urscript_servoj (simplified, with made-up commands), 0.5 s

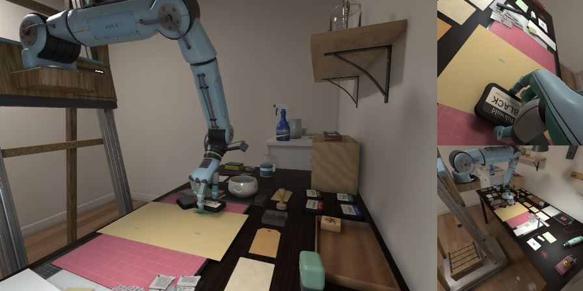R joints -6 83 30 95 102 -67 6, 634 83 41, 0 0 -100, -13 -99 0, 39, tips 15 10 124, 16 83 125, 6 44 64, -10 41 57, -21 40 52. Torso joints 846. Camera 943 -510 307, -41 90 -13, 91 41 -3
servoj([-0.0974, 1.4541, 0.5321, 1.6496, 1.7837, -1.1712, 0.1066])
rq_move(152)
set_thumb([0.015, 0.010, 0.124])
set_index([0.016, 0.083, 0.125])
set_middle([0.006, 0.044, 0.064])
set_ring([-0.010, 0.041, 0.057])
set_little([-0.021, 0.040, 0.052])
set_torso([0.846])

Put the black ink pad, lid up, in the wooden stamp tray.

servoj([-0.1046, 1.4411, 0.6508, 1.7640, 2.0587, -1.1495, 0.5278])
rq_move(191)
set_thumb([0.016, 0.027, 0.123])
set_index([0.017, 0.064, 0.123])
set_middle([0.006, 0.045, 0.063])
set_ring([-0.010, 0.043, 0.056])
set_little([-0.021, 0.041, 0.051])
